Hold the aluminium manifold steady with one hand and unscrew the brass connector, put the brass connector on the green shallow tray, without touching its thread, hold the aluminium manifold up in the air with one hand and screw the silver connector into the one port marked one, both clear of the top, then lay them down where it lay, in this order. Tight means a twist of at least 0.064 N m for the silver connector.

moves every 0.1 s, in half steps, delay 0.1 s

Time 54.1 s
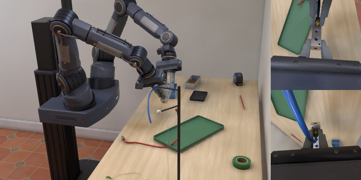C522 R523651601545585527414532541012e427565589 L530649612493584447419526552024e485567696

R498498504452406470500
R498500504452406470500
R498500504452406470500
R498498504452406470500
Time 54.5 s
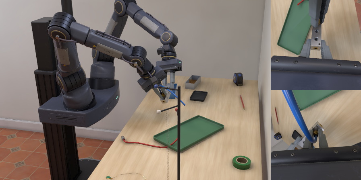C522 R523651601545585527422552465012e426568585 L530649612492584447418525552024e485567696

R498498504451406471500e496522471
R498500504451406471500
R498500504451406471500
R498500504451406471500
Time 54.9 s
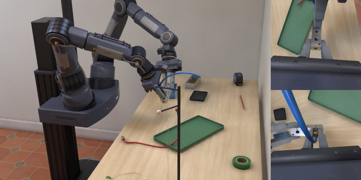C522 R523651601545585528479540411012e424572580 L530649612492584447418525552024e485567696

R498500504451406471500e498534464
R498500504450404470500
R497500503451406471500
R498500504451408471500
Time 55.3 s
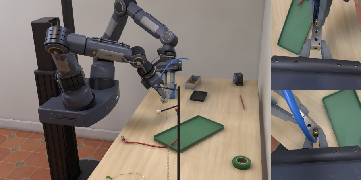C522 R523651601545585528549503413012e423578573 L530649612492584447418525552024e485567696

R498500504451406471500
R498500504450404470500e503550460
R500500503451408471500
R498500504451406471500
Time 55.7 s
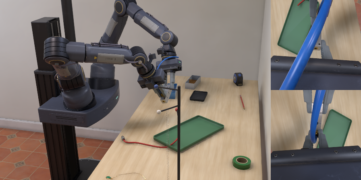C522 R523651601545585528588463469012e422586566 L530649612492584447418526552024e485567696

R498500504451406471500
R498500504452406470500
R498500504451406468500
R498500504450408470500e511552477
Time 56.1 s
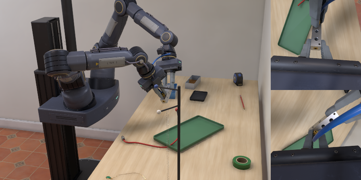C522 R523651601545585528572447544012e423596560 L530649612493584446419526552024e485567696

R498500504450408470500
R500500503450406470500
R500500503450406470500
R498500504461426476500
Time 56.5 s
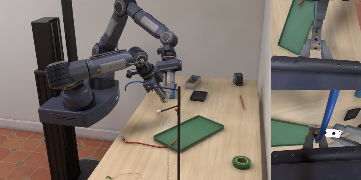C522 R523651600545585528512464592012e424606556 L530649612493584446419526552024e485567696

R498500504482464489500
R500500506495490497500
hold
hold
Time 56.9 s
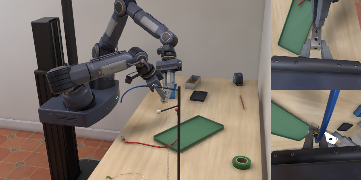C522 R523651601545585528486476596012e425610554 L530649612493584447419526552024e485567696

R498500504500502500510
R498500504500502500508
hold
hold
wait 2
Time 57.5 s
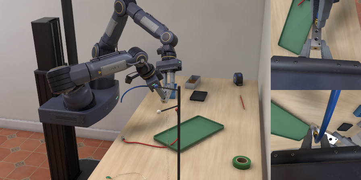C522 R523651601545585528486476596020e425610554 L530649612493584447419526552024e485567696

R500498503505512503500
R500498503524546516500
R500500503541578525500e495472510
R498500501548592530500
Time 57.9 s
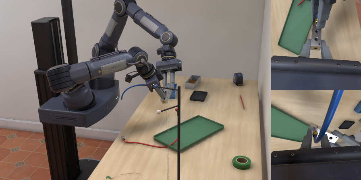C522 R523651601544585528501469595020e425608555 L530649612493584447419526552024e485567696

R498500501548592530500
R500498503548596530500
R500498503548596530500
R500498503549594529500e494460521
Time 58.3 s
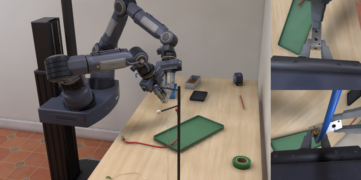C522 R523651601544585528565448555020e423599559 L530649612493584446419526552024e485567696

R498498501549592529500
R498498501549594532500
R500498503549594532500
R500498503548594530500
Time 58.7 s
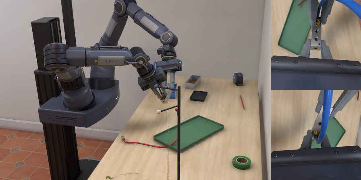C522 R523651601545585528589459481020e422589564 L530649612493584446418526552024e485567696

R497498503549594532500e504460531
R497498503549592532500
R500498503548592530500
R500498503546592531500
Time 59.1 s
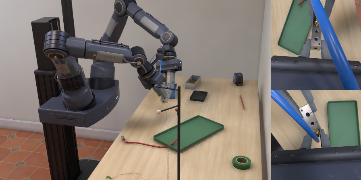C522 R523651601545585528558497418020e422580571 L530649612493584446418526551024e485567696

R500498503547592533500e510474526
R498500501549594532500
R498500501549594532500
R498498501549594532500
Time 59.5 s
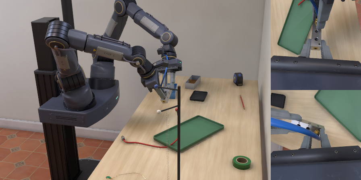C522 R523651601545585527491535407020e424573578 L530649612493584447418525551024e485567696

R500498503549592532500
R498500504550594530500
R498500504550594530500
R497500503550594530500e509490513
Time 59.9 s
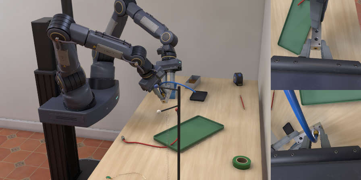C522 R523651601545585527429553453020e425568584 L530649612493584447418526552024e485567696

R500498503549594532500
R500500503549592532500
R500500503550594530500
R498500501549592529500
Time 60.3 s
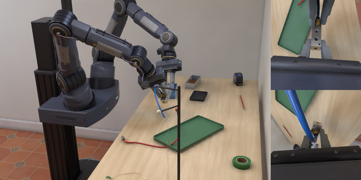C522 R523651601545585527412537530020e427566588 L530649612493584447418526552024e485567696

R498498504549594532500
R498498504549592532500
R500498503550594530500e505496509
R498500501549594529500
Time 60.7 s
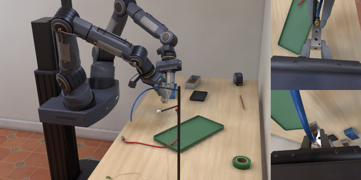C522 R523651601544585528450498586020e428563592 L530649612493584447419526552024e485567696

R498500501542582527500
R500498503524550516500
hold
hold
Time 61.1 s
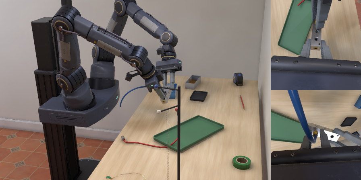C522 R523651601544585528505467594020e429563594 L530649612493584447419526552024e485567696

R498500504500500500479
hold
hold
R498498501
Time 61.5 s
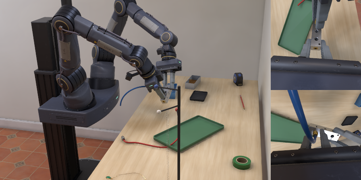C522 R523651601544585528506466594020e429563594 L530649612493584447419526552024e485567696

hold
hold
hold
R500498503486476491500
R500498503467438478500
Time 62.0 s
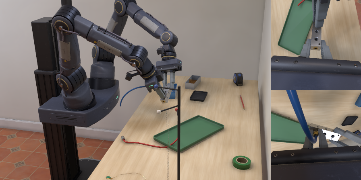C522 R523651601544585527506467594012e429562594 L530649612493584447419526552024e485567696

R498498504457414472500
R498498504451406468500e496512480
R498498504451406468500
R498498504452406470500
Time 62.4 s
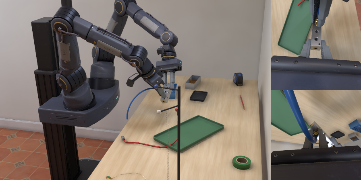C522 R523651601545585527451498587012e428564592 L530649612493584447419526552024e485567696

R498498504452406470500
R498498504451404468500
R498498504452404470500
R498498504451404471500e496518474
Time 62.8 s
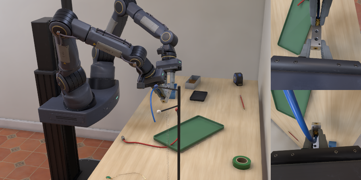C522 R523651601545585527412537531012e427565588 L530649612492584447418525552024e485567696

R498498504452406470500
R498498504451404468500
R498498504452408470500
R498498504451404471500
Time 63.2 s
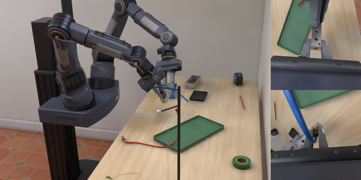C522 R523651600545585527428553455012e425569584 L530649612492584447418525552024e485567696

R498500504451404471500e498526467
R498500504451406471500
R497500503451406471500
R498500504450406470500e497532466
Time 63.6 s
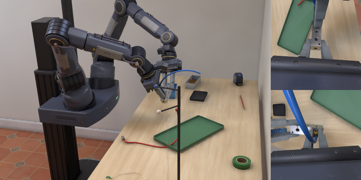C522 R523651601545585528489536408012e424573578 L530649612492584447418525552024e485567696

R498500504450406470500
R497500503448406471500
R497500503448406471500
R498500504451408471500e501544465
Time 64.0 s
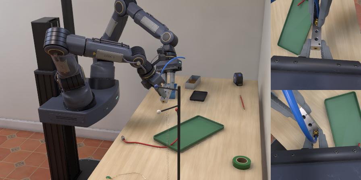C522 R523651601545585528557496418012e422580571 L530649612492584446419526552024e485567696

R498500504451408471500
R498500501450406470500
R500498503448404468500
R498500504450404470500
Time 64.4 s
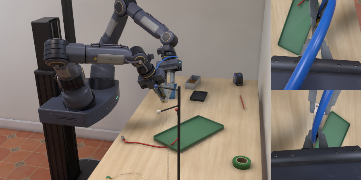C522 R523651601545585528589460479012e422589565 L530649612492584446419526552024e485567696

R498500504452408470500e508552469
R498500504451406468500
R498500501448404468500
R498500504448404468500
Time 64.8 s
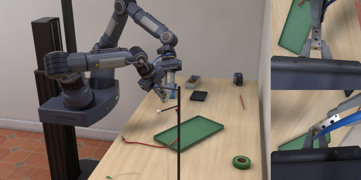C522 R523651601545585528566447553012e423599559 L530649612493584446419526552024e485567696

R498498504451406468500e513550481
R498498504452406470500
R500498503463430476500
R500498503482466489500
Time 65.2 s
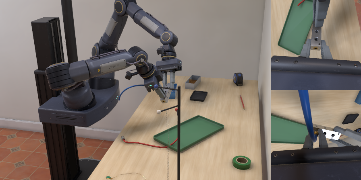C522 R523651601544585528502468595012e425608555 L530649612493584447419526552024e485567696

hold
hold
hold
hold
R497496503
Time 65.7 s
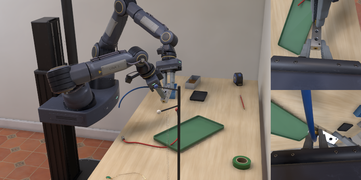C522 R523651600544585528486476596012e426610554 L530649612493584446419526552024e485567696

R496492501
R493488501
R492484499
R492484497
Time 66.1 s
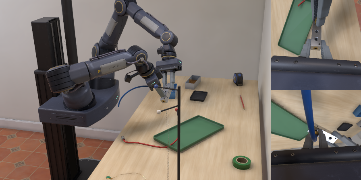C522 R522649600544585528486476596012e425609554 L530649612492584446418526552024e485567696

hold
R497496503
R498498504
hold
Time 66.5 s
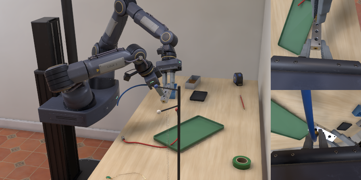C522 R521648600544585528486476596012e424609554 L530649612493584446418526552024e485567696

R497496500500502500500
R489480488501512502500
R483468475501526504500 L501496507
R488478465502540509500e482462516 L516486534
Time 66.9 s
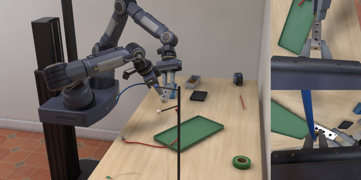C522 R520645598545585526492475597012e422607555 L530649612493584446418526552024e485567696

R498498464503552513500e492460518 L534478563
R504508465503558513500e500456521 L543474577
R505510466504558510500 L543474579
R504510465502558506500 L542474578
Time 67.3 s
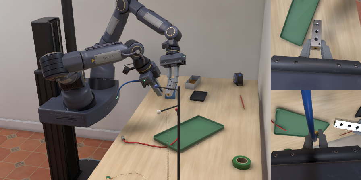C522 R520645590545589510531473591012e419598559 L537645625493584446418526552024e487565703

R502510466501558504500 L538476571
R502510466503558503500 L524484546
R504510468503558500500e514470519
R503514470503560497500e517476517 L498498501
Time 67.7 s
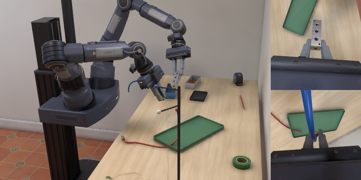C522 R521648582543590494567473569012e420589564 L544641636493584446418526552024e489563711

R505518475502560496500
R504520478501558492500
R504522480501558489500
R504524483501556489500e532494509
